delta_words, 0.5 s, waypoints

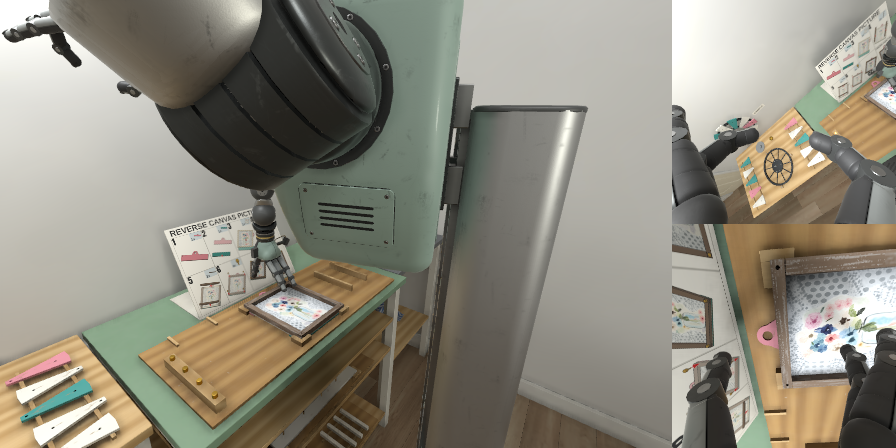R -222 528 968, 1 100 0, 80 0 -60, 126, tips 0 -73 146, 23 99 132, 0 73 147, -23 100 131. L -381 -55 561, -54 65 53, 83 52 21, 53, tips 0 36 132, 23 -103 129, 0 -34 134, -23 -102 129. Base. Camera 611, 0 32 95, 100 -2 0

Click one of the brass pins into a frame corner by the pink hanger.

R left 16 down 3 near 30 ccw 6 close 16t500509499i500503497m500488500r500502498 L right 0 open 1t500500500i500501501m500500500r500500500 B500500500
